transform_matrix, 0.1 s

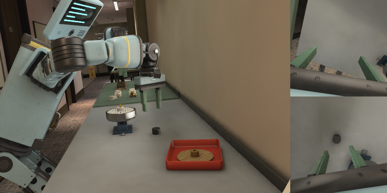R 448 -437 107, -1 -1 -100, -96 -29 1, 52. L 432 15 204, 0 0 -100, 0 -100 0, 110. Base. Camera 165 -1435 333, 25 95 -17, 96 -27 -9
right matrix: 0.288 -0.958 -0.011 0.448 -0.958 -0.288 -0.005 -0.437 0.002 0.012 -1.000 0.107; gripper: 0.052
left matrix: 1.000 0.002 0.000 0.432 0.002 -1.000 -0.001 0.015 0.000 0.001 -1.000 0.204; gripper: 0.110
base: 0.000 0.000 0.000

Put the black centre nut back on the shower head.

right matrix: 0.289 -0.957 -0.004 0.456 -0.957 -0.289 -0.010 -0.445 0.008 0.007 -1.000 0.071
left matrix: 1.000 0.002 -0.001 0.432 0.002 -1.000 -0.001 0.015 -0.001 0.001 -1.000 0.204
